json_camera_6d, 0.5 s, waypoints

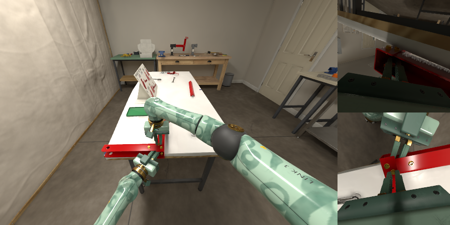R -51 150 575, 3 83 56, -100 4 -1, 10. L -56 190 583, 49 -50 71, -87 -25 43, 10. Base. Head 0 35. Camera 532, 0 -82 -57
{"right": {"position": [-0.051, 0.150, 0.575], "rotation": [0.029, 0.556, -0.831, -0.999, 0.039, -0.008], "gripper": 0.010}, "left": {"position": [-0.056, 0.190, 0.583], "rotation": [0.036, 0.829, 0.558, -0.870, -0.248, 0.426], "gripper": 0.010}, "base": [0.000, 0.000, 0.000], "head": [0.001, 0.612]}

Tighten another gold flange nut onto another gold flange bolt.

{"right": {"position": [-0.049, 0.150, 0.575], "rotation": [-0.438, 0.512, -0.739, -0.898, -0.222, 0.379], "gripper": 0.025}, "left": {"position": [-0.056, 0.190, 0.582], "rotation": [0.037, 0.828, 0.559, -0.870, -0.248, 0.426], "gripper": 0.000}, "base": [0.000, 0.000, 0.000], "head": [0.001, 0.612]}
